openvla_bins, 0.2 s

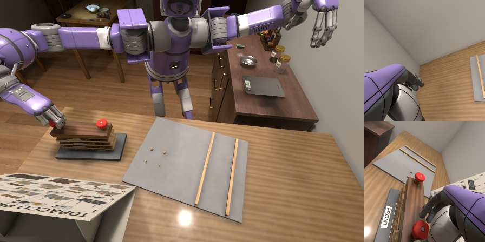R -425 -2 574, -4 64 76, 92 32 -22, 41, tips 15 19 124, 24 75 126, 6 75 125, -10 40 66. L 372 -270 540, -4 64 76, -29 -74 61, 96, tips 15 12 123, 21 -106 124, 4 -106 125, -13 -107 122. Base. Camera 1438, 4 -64 -76

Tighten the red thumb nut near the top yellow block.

127 128 129 128 128 128 83 128 131 128 128 124 128 128 124 128 128 128 128 128 128 128 128 128 128 255 128 128 128 128 128 128 128 128 128 128 128 128 128 128 128
